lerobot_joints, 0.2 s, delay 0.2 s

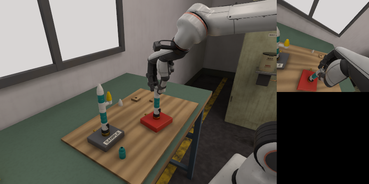R joints -17 -30 127 -41 57 27, 469 68 1005, 6 0 -100, 97 -24 6, 12, tips 22 49 175, 35 82 178, 9 82 177, -14 61 79, -32 60 72. Torso joints 354. Camera 34 520 1290, 70 -57 -43, -64 -77 -2
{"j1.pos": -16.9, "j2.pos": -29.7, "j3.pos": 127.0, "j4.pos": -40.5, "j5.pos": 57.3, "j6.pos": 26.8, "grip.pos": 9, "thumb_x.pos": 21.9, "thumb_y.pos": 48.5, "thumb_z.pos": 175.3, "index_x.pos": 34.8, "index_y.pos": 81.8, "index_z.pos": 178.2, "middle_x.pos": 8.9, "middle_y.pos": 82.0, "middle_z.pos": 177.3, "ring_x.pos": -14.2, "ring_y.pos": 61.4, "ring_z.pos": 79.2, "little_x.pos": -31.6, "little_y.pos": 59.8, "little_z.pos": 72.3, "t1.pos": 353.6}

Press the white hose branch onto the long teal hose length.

{"j1.pos": -16.7, "j2.pos": -29.6, "j3.pos": 126.9, "j4.pos": -40.4, "j5.pos": 57.4, "j6.pos": 26.7, "grip.pos": 13, "thumb_x.pos": 21.9, "thumb_y.pos": 45.9, "thumb_z.pos": 175.7, "index_x.pos": 35.0, "index_y.pos": 85.3, "index_z.pos": 178.4, "middle_x.pos": 8.6, "middle_y.pos": 84.7, "middle_z.pos": 177.4, "ring_x.pos": -14.7, "ring_y.pos": 61.2, "ring_z.pos": 79.2, "little_x.pos": -31.1, "little_y.pos": 59.7, "little_z.pos": 72.6, "t1.pos": 354.0}
